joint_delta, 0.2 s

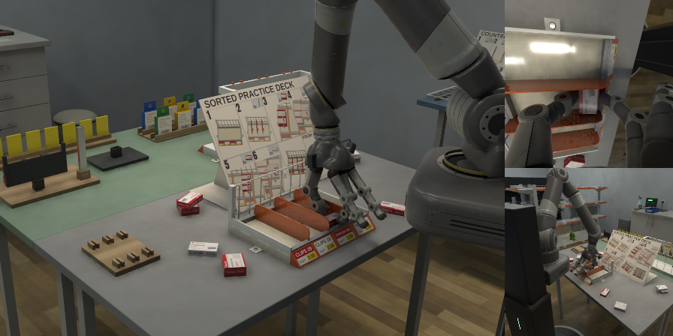R joints -25 37 -46 136 36 46 129, 361 -80 54, -16 10 -98, -91 37 19, 34, tips 0 -30 176, 30 118 163, 0 27 178, -30 114 166. Torso joints 756. Base. Camera 20 1178 680, 37 -85 -37, -91 -41 3

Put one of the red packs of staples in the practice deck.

R502501503501506496497498i500500500r500501499
